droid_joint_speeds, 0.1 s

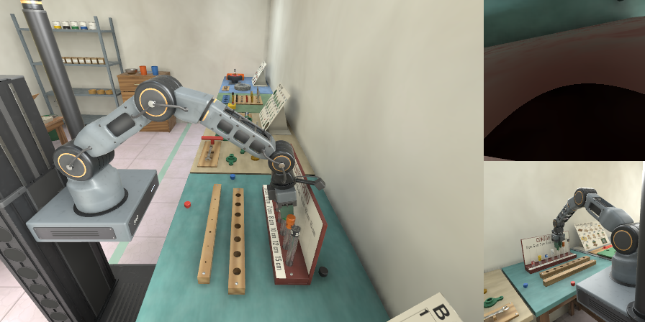R joints 7 48 73 1 48 -7, 654 -65 913, 19 0 -98, -1 -100 0, 23. Torso joints 493. Base. Camera 496 -596 1388, 3 87 -50, 100 -2 2

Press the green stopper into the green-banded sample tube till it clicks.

[0.00, -0.02, 0.01, 0.00, 0.01, 0.00, 0.62, 0.001, 0.000, 0.000, 0.00]
